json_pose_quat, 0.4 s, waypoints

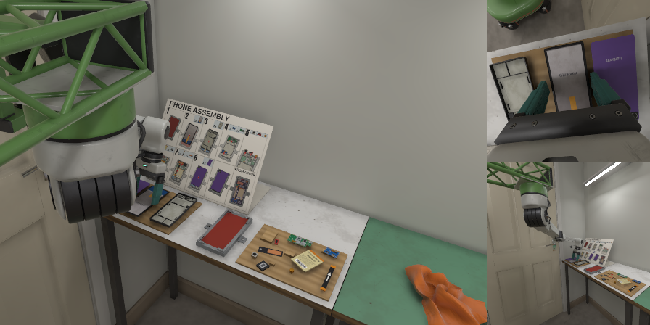R 855 225 835, -35 7 -93, 21 98 0, 80. Base. Camera -99 -337 1597, 84 21 -50, 27 -96 6
{"arm": {"position": [0.855, 0.225, 0.835], "rotation": [0.180, -0.103, -0.978, -0.019], "gripper": 0.080}, "base": [0.000, 0.000, 0.000]}

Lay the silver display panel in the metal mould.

{"arm": {"position": [0.855, 0.225, 0.830]}}
